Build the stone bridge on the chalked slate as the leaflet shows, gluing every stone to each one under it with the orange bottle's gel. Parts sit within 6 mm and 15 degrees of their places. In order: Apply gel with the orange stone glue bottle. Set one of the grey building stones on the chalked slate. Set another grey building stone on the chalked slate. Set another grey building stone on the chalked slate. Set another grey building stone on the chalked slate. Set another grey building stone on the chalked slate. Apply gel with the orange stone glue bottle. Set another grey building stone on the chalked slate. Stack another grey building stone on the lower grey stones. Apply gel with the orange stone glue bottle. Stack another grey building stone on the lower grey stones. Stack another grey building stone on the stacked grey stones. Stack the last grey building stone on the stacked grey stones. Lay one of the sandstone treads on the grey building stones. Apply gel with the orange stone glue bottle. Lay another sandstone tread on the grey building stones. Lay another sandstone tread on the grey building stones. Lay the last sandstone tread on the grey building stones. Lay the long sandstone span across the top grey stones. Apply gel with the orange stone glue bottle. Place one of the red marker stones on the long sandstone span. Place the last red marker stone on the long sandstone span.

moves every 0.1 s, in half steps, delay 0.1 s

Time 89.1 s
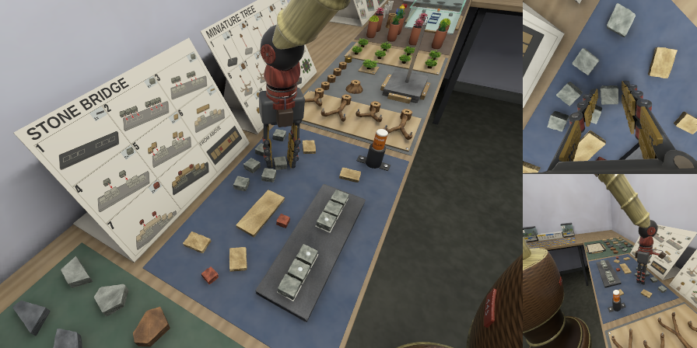C544 R508631398500600500599500515041e560485346

hold
R502496498
R502496498
hold
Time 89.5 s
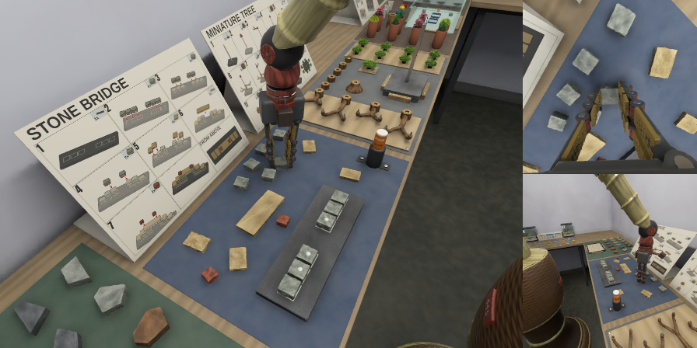C544 R508631398500600500599500515029e560485346

R502492498500500500493
R502474498500500500504
R501454494500502500500
R502434474500512500500
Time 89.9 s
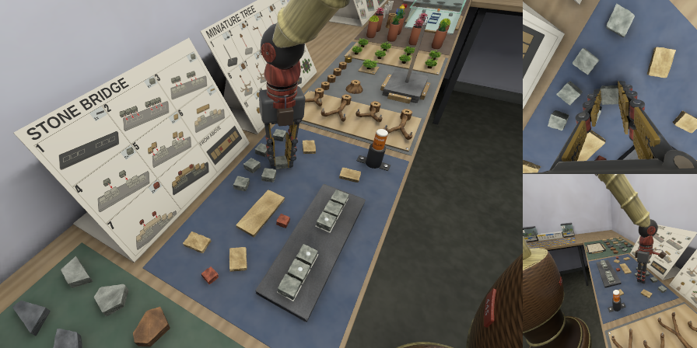C544 R508629398500600500599500515029e560483345

R505432450500520500500
R506452420500526500500
R508482398498526500500
R507498388498526500500
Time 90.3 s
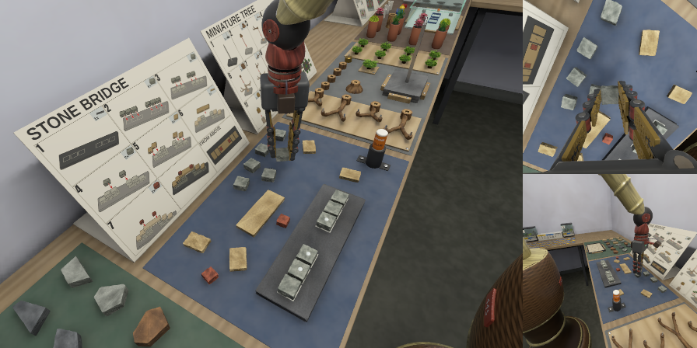C544 R509617386500600501600500499029e564471335

R507498390498526500500
R509498390498526500500
R511498390498526500500
R509498390498526500500
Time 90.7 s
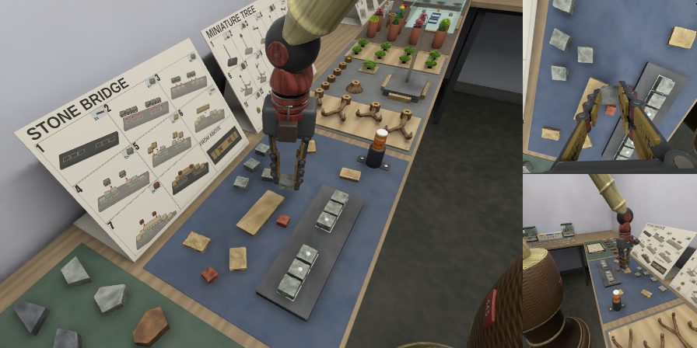C544 R510617366500600501599500483029e564466326

R509498390498526502500
R509498392498526502500
R510498394498526500500
R510498398498526500500
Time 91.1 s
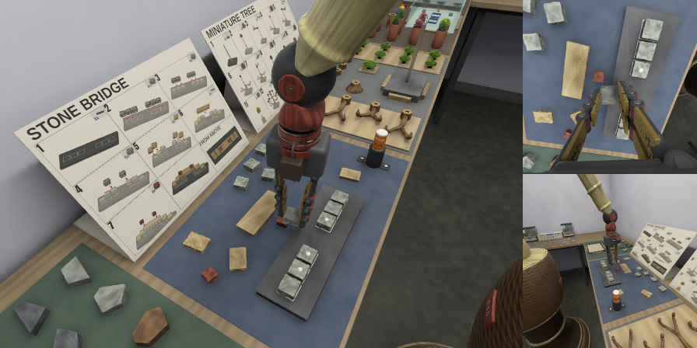C544 R512618340500600501593501462029e564460311

R508498408498522502500
R506502432498516502500
R505504460498510500500
R503502484498506500500
